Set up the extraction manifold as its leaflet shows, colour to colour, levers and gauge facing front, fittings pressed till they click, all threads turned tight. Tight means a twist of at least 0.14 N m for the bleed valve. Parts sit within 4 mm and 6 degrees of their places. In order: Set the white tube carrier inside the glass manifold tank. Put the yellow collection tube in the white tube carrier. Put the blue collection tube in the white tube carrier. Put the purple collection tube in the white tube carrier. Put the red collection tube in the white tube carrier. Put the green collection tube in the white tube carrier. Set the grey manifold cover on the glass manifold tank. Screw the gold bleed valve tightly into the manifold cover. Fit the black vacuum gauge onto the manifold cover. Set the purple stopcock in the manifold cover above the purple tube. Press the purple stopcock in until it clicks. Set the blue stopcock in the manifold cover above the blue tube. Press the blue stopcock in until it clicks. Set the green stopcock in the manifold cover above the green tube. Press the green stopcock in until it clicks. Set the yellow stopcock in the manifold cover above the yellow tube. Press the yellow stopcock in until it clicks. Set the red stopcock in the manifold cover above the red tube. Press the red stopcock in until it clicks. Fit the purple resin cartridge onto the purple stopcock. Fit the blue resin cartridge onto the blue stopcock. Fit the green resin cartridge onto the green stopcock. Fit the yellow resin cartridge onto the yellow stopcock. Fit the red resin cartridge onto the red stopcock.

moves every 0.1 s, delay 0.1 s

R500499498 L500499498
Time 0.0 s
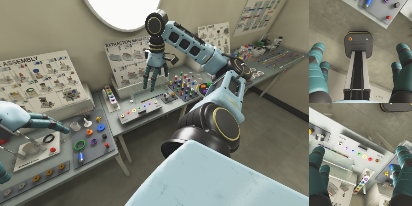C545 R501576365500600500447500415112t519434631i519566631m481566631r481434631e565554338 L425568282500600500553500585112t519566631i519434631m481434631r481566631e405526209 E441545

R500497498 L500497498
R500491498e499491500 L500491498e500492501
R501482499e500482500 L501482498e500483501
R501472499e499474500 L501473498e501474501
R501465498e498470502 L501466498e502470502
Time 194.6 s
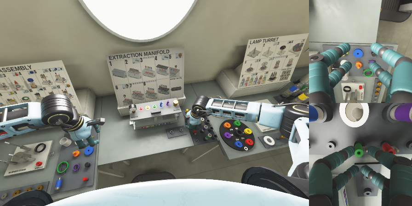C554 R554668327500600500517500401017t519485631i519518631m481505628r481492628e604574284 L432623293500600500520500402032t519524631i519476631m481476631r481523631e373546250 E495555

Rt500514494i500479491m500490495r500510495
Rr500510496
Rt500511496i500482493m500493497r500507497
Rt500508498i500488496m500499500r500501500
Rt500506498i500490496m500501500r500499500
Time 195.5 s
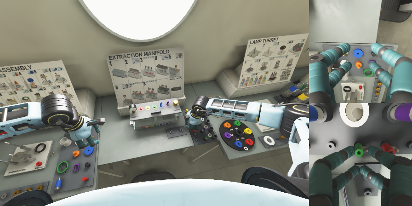C554 R554668327500600500517500401017t519485631i519519631m481506628r481491628e604574284 L432623293500600500520500402032t519524631i519476631m481476631r481523631e373546250 E495555

R498473499
R495457500e508481501
R489444502
R481437504t500508498i500487496m500497499r500503499
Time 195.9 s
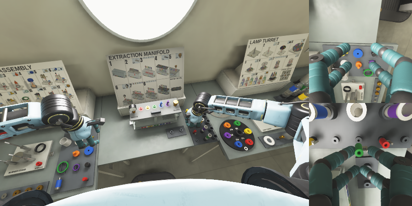C554 R553659327500600500517500401017t519485631i519519631m481506629r481491628e606571284 L432623293500600500520500402032t519524631i519476631m481476631r481523631e373546250 E495555

R471437507t500509497i500485495m500495498r500505498
R462439509t500511496i500483494m500494497r500507497
R453444511t500512495i500481493m500492496r500508496
R447450513500499500500i500480492m500492495r500509496
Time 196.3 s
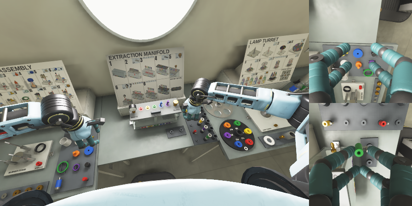C554 R544640330500600500516501401017t519486631i519518631m481505628r481492628e606565287 L432622293500600500520500402032t519524631i519476631m481476631r481523631e373546250 E495555

R441457514t500512495m500491495
R437465515500499500500i500479492r500509496
R433472515500499500500t500509497i500484494m500496498r500504498
R431480516t500506498i500489496m500501500r500499500
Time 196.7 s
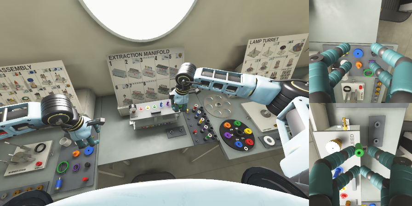C554 R526627334500600500517500402016t519486631i519518631m481504628r481493628e595563297 L432623293500600500520500402032t519524631i519476631m481476631r481523631e373546250 E495555

R431489516t500507498i500488496m500499500r500501500
R433499516t500508497i500486495m500497499r500503499
R441509513t500510496i500484494m500495497r500506497
R455518510t500511495i500482493m500493496r500507496
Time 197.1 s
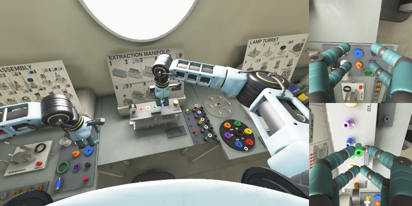C554 R505623340500600499518499402017t519485631i519519631m481505628r481492628e576563306 L432623293500600500520500402032t519524631i519476631m481476631r481523631e373546250 E495555

R471522506501499501500t500512495i500480492m500492496r500509496
R485522503t500513495i500478491m500490495r500510496
R495517501
hold
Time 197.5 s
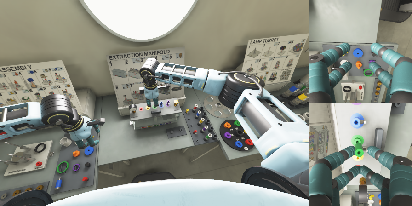C554 R495630342500600499519499402016t519486631i519518631m481505628r481493628e563566308 L433623293500600500520500402032t519524631i519476631m481476631r481523631e373546250 E495555

Rt500509497i500484494m500496498r500504498
Rt500506498i500489496m500500501r500499500
hold
hold
Rm500499499
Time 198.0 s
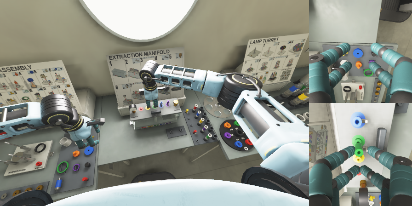C554 R494631343500600500519500402017t519486631i519519631m481506629r481491628e562567307 L432623293500600500520500402032t519524631i519476631m481476631r481523631e373546250 E495555

hold
R502500499
hold
R502500499
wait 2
R501502500497500500500
R501505502494499500500
